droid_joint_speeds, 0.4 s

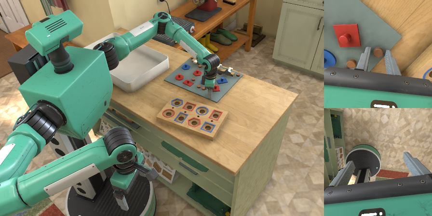R joints 126 60 -107 107 -69 98 -134, 523 -335 1133, 0 0 -100, 0 -100 0, 110. L joints 94 73 -111 101 -92 73 -142, 532 477 846, 0 0 -100, 18 -98 0, 33. Torso joints 602. Base. Camera 850 -691 1882, -35 65 -68, 92 39 -10

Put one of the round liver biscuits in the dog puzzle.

[0.00, 0.00, 0.00, 0.00, 0.00, 0.00, 0.00, 0.00, 0.00, 0.00, 0.00, 0.00, 0.00, 0.00, 0.00, 0.84, 0.000, 0.000, 0.000, 0.000]
